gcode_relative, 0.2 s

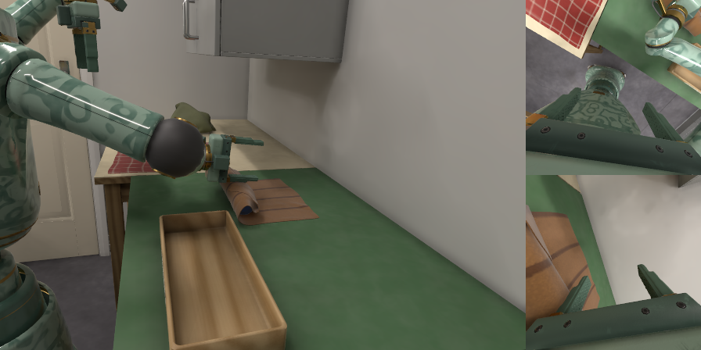R 620 -224 102, 94 -31 -10, 9 -4 99, 84. L 281 -46 316, 0 0 -100, 0 -100 0, 110. Base. Camera 126 -930 357, 56 76 -32, 82 -58 6

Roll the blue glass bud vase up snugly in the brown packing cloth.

T1 G91 G1 X29.7 Y-9.8 Z-2.5 A0.0 B0.0 C0.0 S85.0
